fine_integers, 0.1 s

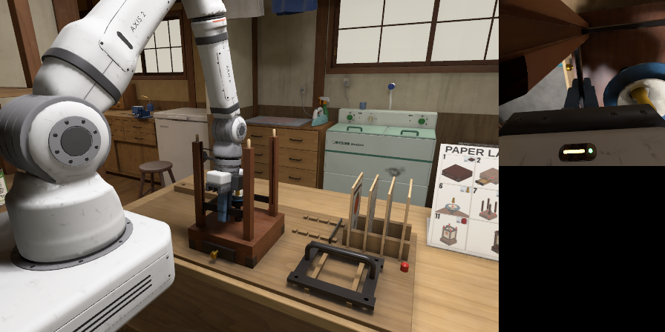R 411 -32 124, -17 0 -98, 98 1 -17, 7. Base. Camera -166 -444 482, 83 48 -30, 50 -87 -2
41087,-3150,12388,-21179,-21403,1847,680,0,0,0

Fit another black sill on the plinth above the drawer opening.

41098,-3149,12164,-21184,-21408,1843,2148,3,0,0
